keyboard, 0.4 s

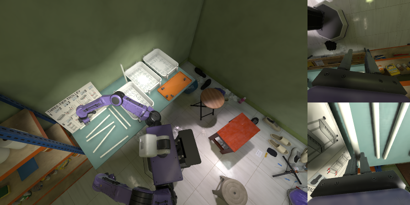R -637 1188 372, -23 95 -19, 69 2 -73, 13. L -327 1114 -67, 0 100 0, -91 0 -41, 38. Base. Camera 1259, -2 90 44, 100 2 0

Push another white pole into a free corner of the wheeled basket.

R> d31 r31 w41 i13 q6 l6 x13
